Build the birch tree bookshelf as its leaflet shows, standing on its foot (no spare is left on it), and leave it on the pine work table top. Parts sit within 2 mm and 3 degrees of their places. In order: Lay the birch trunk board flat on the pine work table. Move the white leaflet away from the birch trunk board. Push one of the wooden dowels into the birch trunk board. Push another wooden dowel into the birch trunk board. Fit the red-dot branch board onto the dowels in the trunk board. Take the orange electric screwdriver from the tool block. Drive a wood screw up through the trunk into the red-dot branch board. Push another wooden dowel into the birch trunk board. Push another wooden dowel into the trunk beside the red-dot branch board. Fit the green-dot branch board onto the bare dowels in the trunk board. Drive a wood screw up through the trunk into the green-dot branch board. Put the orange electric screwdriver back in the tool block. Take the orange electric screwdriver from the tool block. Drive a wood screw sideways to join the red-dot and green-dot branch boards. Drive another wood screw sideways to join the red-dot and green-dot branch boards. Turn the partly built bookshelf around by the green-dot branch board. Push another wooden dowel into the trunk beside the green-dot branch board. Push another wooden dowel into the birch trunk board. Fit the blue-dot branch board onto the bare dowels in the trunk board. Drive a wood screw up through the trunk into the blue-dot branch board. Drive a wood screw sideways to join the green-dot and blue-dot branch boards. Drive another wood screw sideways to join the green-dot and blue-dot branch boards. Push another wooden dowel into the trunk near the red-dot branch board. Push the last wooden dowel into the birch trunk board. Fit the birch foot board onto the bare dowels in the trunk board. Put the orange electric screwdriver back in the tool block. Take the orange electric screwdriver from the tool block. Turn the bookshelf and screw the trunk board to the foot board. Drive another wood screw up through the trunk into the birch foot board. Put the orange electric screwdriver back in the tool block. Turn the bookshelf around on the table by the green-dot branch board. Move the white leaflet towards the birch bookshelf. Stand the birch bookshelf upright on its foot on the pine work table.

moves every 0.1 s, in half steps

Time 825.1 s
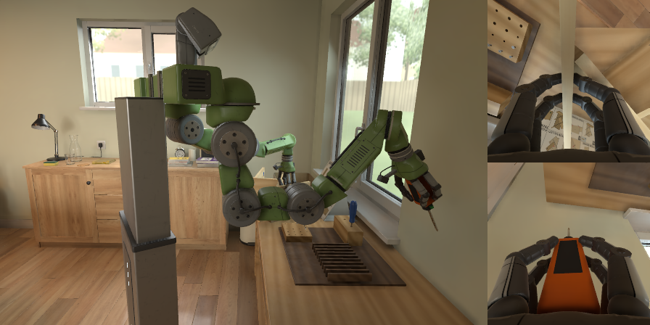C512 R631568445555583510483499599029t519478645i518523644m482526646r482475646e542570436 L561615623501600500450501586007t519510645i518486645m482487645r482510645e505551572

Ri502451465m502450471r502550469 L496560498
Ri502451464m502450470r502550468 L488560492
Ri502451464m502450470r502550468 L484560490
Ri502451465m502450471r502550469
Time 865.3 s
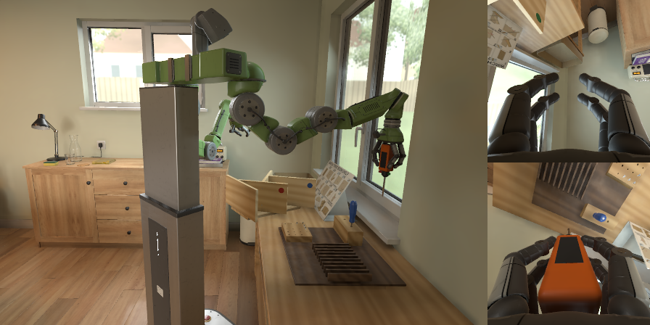C512 R646561527499600501458499591035t518475645i518526645m482526646r482475646e571516513 L503548695542564564416500555031t518523647i518477646m482477646r482523646e451563607

B501505499
B501512496
B501521493
B502531490
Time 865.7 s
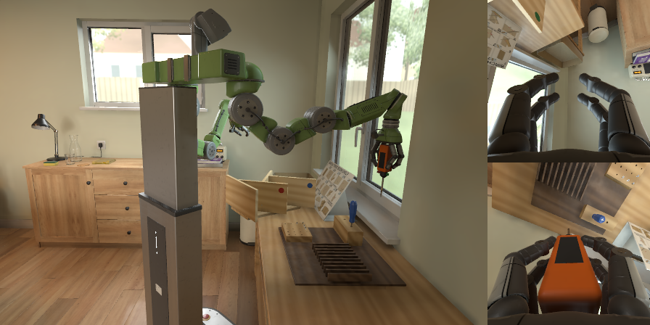C512 R644562527499600501459498591035t518475645i518526645m482526646r482475646e568516516 L503547697542564564417499556031t518523647i518477646m482477646r482523646e449563611

B503539488
B503546485
B504552483
R496496498 B505558480
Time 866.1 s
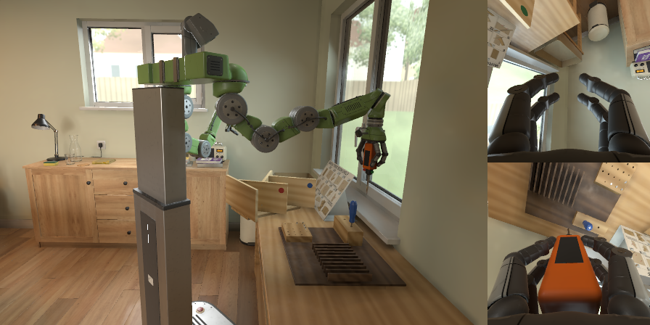C512 R630561535500600501463499593035t518475645i518526645m482526646r482475646e556516525 L497548710545564562419500559031t518523647i518477646m482477646r482523646e440563626

B505563479
B505566478
B505568478
B505570477
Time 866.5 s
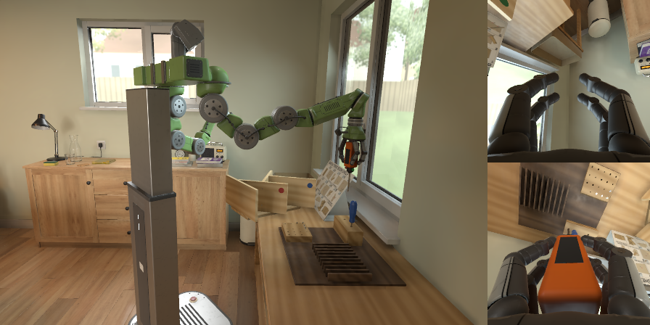C512 R616561543500600501468499595035t518475645i518526645m482526646r482475646e538516540 L492548726549564560423500563031t518523647i518477646m482477646r482523646e429563647

B505570477
B506568477
B505565478
B505561479
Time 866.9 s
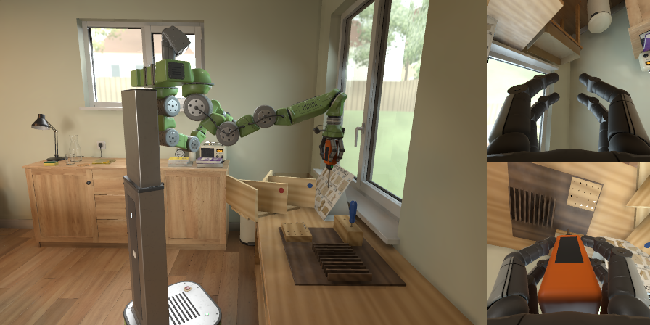C512 R596561556500600501475499597035t518475645i518526645m482526646r482475646e521516556 L486548748553564556428500569031t518523647i518477646m482477646r482523646e419563671

B504557481
B504551483
B503544486
B503537488
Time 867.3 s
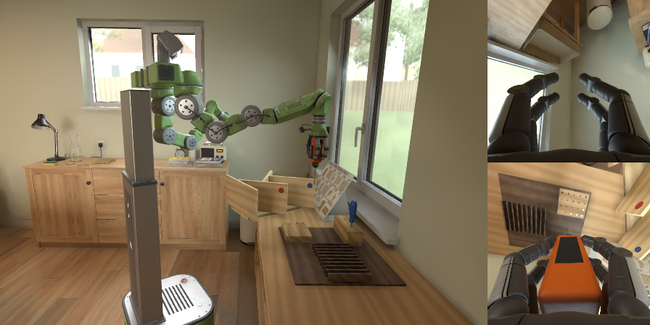C512 R583560566500600501480499598035t518475645i518526645m482526646r482475646e508516570 L483548763556564553431500573031t518523647i518477646m482477646r482523646e413563689

B502529491
B501520493
B500510497
hold
